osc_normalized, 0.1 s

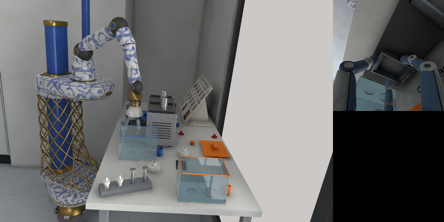R 492 -76 765, 0 -2 -100, 88 48 -1, 60, tips 0 -36 146, 33 21 146, -33 20 146. Base. Camera 1215 -1199 1349, -41 86 -32, 89 45 9

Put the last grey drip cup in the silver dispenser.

[0.003, -0.002, 0.000, 0.006, 0.003, 0.000, 0.36, 0.000, 0.000, 0.000, 0.000, 0.000, 0.000, 0.000, 0.000, 0.000, 0.000, 0.000, 0.000]
